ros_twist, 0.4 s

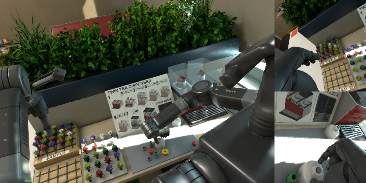R 440 19 859, 1 -2 -100, 47 -88 3, 21, tips 15 21 124, 15 72 126, 6 43 74, -10 41 66, -22 39 59. L 378 464 1313, 0 0 -100, -100 0 0, 96, tips 15 12 123, 21 -106 124, 4 -106 125, -13 -107 122, -28 -104 102. Base. Camera -143 393 1670, 74 -36 -56, -51 -85 -13

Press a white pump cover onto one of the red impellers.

right_twist: {linear: {x: 0.000, y: 0.000, z: 0.000}, angular: {x: 0.00, y: 0.00, z: 0.00}}
right_gripper: {position: 0.012}
right_thumb: {thumb_x: 0.000, thumb_y: 0.015, thumb_z: 0.000}
right_index: {index_x: 0.001, index_y: -0.020, index_z: 0.000}
right_middle: {middle_x: 0.000, middle_y: 0.000, middle_z: 0.000}
right_ring: {ring_x: 0.000, ring_y: 0.000, ring_z: 0.000}
right_little: {little_x: 0.000, little_y: 0.000, little_z: 0.000}
left_twist: {linear: {x: 0.000, y: 0.000, z: 0.000}, angular: {x: 0.00, y: 0.00, z: 0.00}}
left_gripper: {position: 0.096}
left_thumb: {thumb_x: 0.000, thumb_y: 0.000, thumb_z: 0.000}
left_index: {index_x: 0.000, index_y: 0.000, index_z: 0.000}
left_middle: {middle_x: 0.000, middle_y: 0.000, middle_z: 0.000}
left_ring: {ring_x: 0.000, ring_y: 0.000, ring_z: 0.000}
left_little: {little_x: 0.000, little_y: 0.000, little_z: 0.000}
cmd_vel: {linear: {x: 0.000, y: 0.000}, angular: {z: 0.000}}
